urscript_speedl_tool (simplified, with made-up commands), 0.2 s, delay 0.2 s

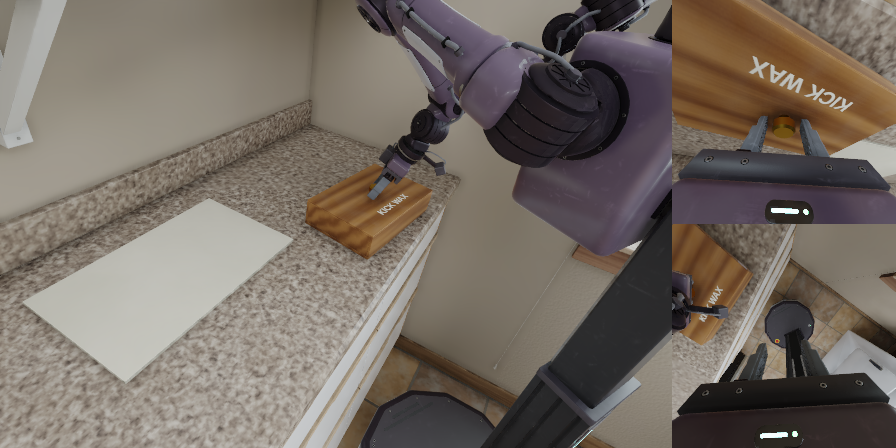R 436 287 777, 0 100 0, 99 0 12, 48. L 166 489 841, -40 91 13, -30 0 -95, 46. Base. Camera 577, 8 59 81, 99 -13 0

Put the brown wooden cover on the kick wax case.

right: speedl(in_tool([0.000, 0.000, 0.000, 0.00, 0.00, 0.00]), a=5)
right: rq_move(144)
left: speedl(in_tool([-0.028, 0.021, -0.141, 0.00, -0.02, -0.01]), a=5)
left: rq_move(131)
set_base([0.000, 0.000, 0.00])
